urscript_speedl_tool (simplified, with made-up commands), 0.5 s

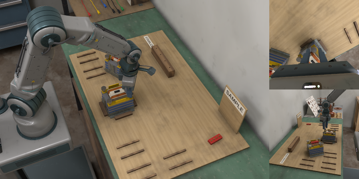R -23 1011 867, 0 100 0, -15 0 -99, 29. Base. Camera 1138, 0 76 66, 100 1 0

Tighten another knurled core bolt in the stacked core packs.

speedl(in_tool([0.000, 0.000, 0.011, 0.00, 0.00, 0.00]), a=5)
rq_move(254)
set_base([0.000, 0.000, 0.000])
